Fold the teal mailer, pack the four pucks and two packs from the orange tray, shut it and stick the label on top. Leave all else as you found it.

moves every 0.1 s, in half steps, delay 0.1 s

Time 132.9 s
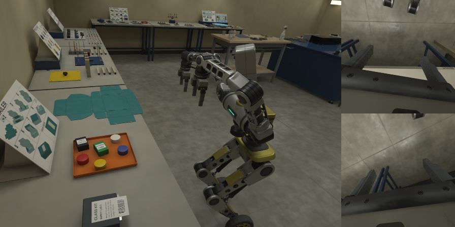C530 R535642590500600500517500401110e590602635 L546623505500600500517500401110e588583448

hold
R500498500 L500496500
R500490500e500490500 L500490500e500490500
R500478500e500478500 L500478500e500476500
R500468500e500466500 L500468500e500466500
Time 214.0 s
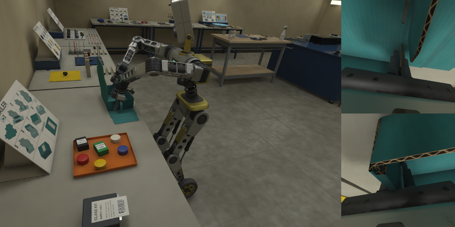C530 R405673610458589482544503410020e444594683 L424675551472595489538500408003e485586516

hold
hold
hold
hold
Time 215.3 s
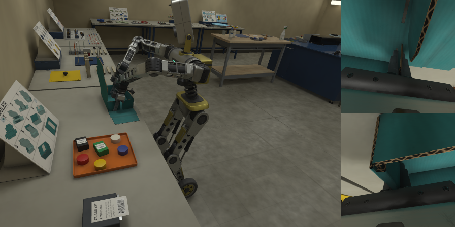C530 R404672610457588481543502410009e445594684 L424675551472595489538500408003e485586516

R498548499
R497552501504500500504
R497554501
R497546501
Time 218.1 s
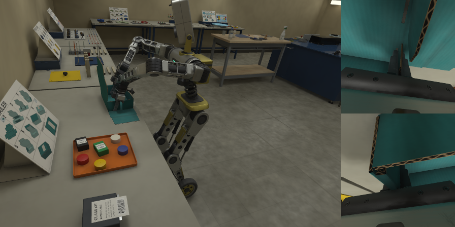C530 R404673610456588481543502410013e445594684 L424675551472595489538500408003e485586516

R497550501
hold
hold
hold
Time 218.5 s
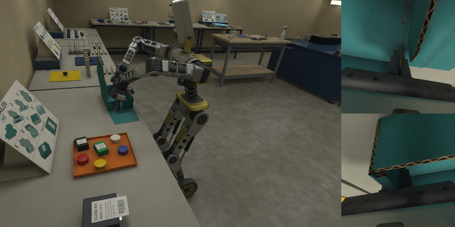C530 R405674610459589482544502410014e444594683 L424675551472595489538500408003e485586516

R494542499
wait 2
R494528499
R495512497501502507510
R495500493
R496492489501502507505
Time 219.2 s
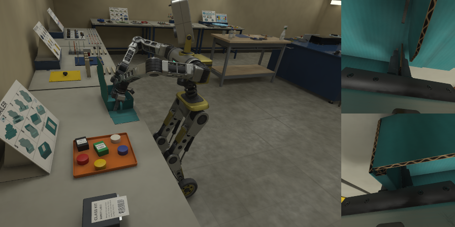C530 R405673610459589482544503410024e444594683 L424675551472595489538500408003e485586516

R498490490
R499492493
hold
hold
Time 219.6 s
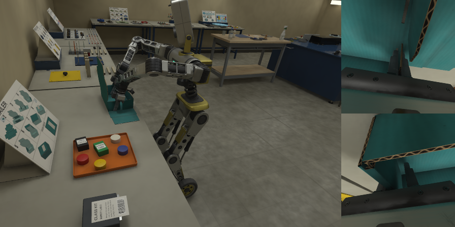C530 R405671609457588483543504410029e444594682 L424675551472595489538500408003e485586516

hold
hold
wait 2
R497506501
hold
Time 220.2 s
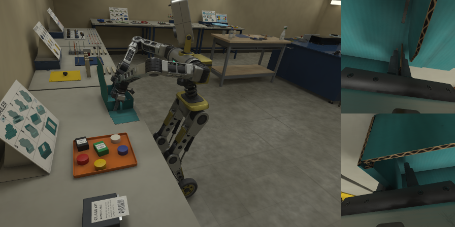C530 R405671609456588483543504410029e444594682 L424675551472595489538500408003e485586516

hold
hold
R493506501500500500471 L503524499499500497490
R487512503 L502520501
R492522498 L501508503
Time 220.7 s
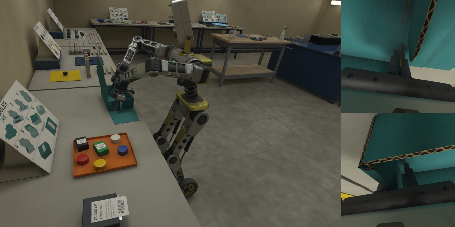C530 R404672610456588483543504410010e444594683 L424675551473595488538500408003e485586516

R493532501 L500494504501502498532
R494536504 L500492504
hold
hold
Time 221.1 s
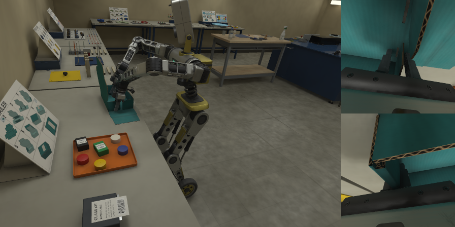C530 R404672610457588481544502410009e445594684 L425673552473596489538500407035e485585516

L496498500
L496468500
L499434497
L505406491501500498500
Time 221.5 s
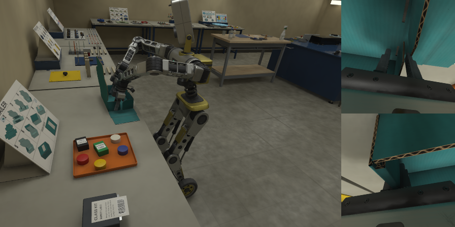C530 R404672610457588481544502410009e445594684 L425668552473596489538500407035e487581514

L517400480504498493500
L545434451513496479500
L574482425521494468540e555498418
L579528415522494466540e555518418
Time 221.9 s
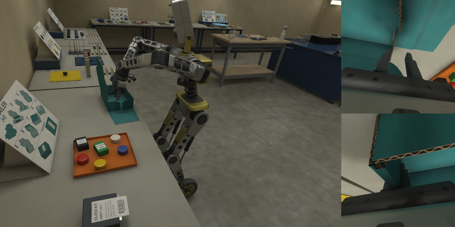C530 R404672610457588481544502410009e445594684 L433651544482598495540502408036e497574502

L568558423518496473540
L546580445510498485531
L521586468
L505576485
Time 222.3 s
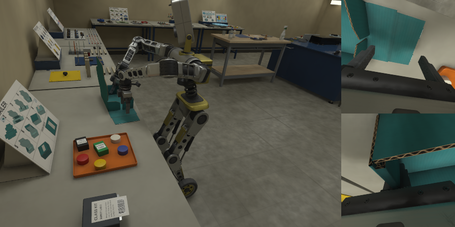C530 R404672610457588481544502410009e445594684 L446663530497600505543506410106e503582491

L498558495
L496534500
hold
hold
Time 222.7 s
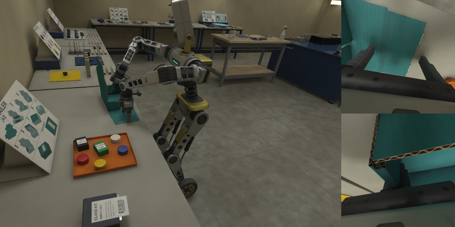C530 R404672610457588481544502410009e445594684 L447673529497600505543505410106e502586492

hold
hold
hold
L495504497
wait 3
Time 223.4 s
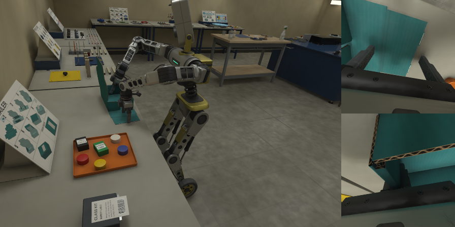C530 R404672610457588481544502410009e445594684 L446673529497600505543505410106e502586491

R500530509 L492510503
R504526513 L488516505
R504524513 L489516508
R504524513 L492510512500498500500
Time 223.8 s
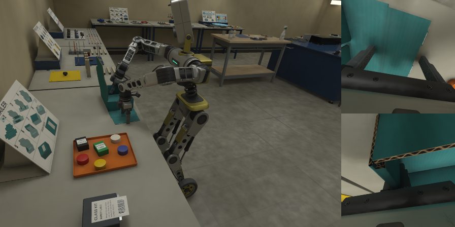C530 R404672610457588481544502410009e445594684 L445676530497600505543505410106e500588493

L494506512
R504524509 L493506514
L493506514
R505524507 L493504514
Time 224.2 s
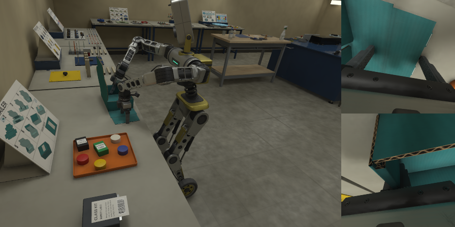C530 R404672610457588481543502410009e445594684 L444676531498600504543504410106e498588494

L495498511502500501500
L495490509504500502500e502490501
L495476511509500505500
L493466514514500507500
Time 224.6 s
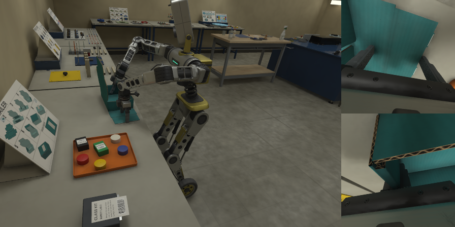C530 R404672610457588481543502410009e445594684 L444674532497600505543505410107e499586494

L491458518521500511500
L489454521528500512500
L488450528531500514500
L485450535534500517500
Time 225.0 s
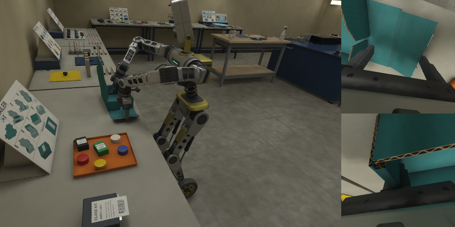C530 R404672610457588481543502410009e445594685 L443664534490597520543523412107e506586488

L481454542532500516500
L477464549528502512500
L471478562519502507500e486502511
R504524506 L465496570
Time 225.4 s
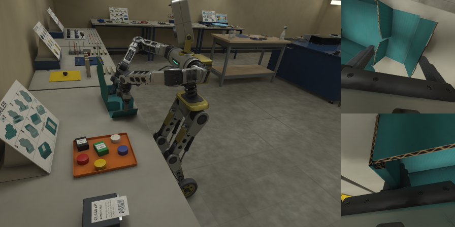C530 R404672610456588481543502410009e445594684 L439653542483592535540539417106e508585487

R503524508 L463518573
L466536568505500503500
R502524510 L472552551
L477554540
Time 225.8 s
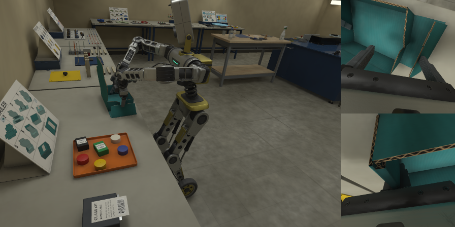C530 R404672610457588481543502410009e445594685 L432658556482591537540541418105e498588495

L485546530
L489542521
L492528512
hold
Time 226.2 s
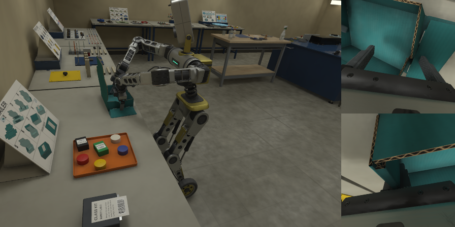C530 R404672610457588481543502410009e445594685 L430666561482591537539542418106e494593499

hold
hold
R501526507 L504472496
R499526506 L512444486e521462481
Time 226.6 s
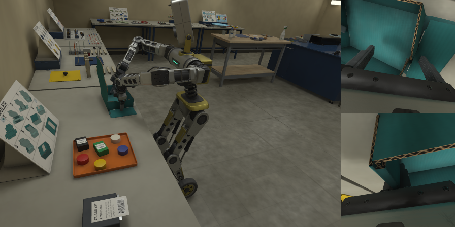C530 R404672610457588481543502410009e445594685 L430664560482591537539542418106e495592498

L519436467
L522448453498500499500
L518482455488502494500
L514516464476502486500
